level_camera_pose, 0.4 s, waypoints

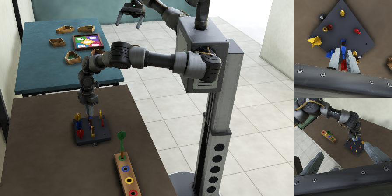R -90 543 1552, -32 61 -73, -91 1 41, 110. L -288 951 1332, 0 100 0, 77 0 -64, 19. Base. Camera 1077, 1 54 84, 100 -2 0
R477636638468561427409501541110 L428738583500600500577500436019 B500500500

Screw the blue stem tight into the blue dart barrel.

L428738583500600501600500499019
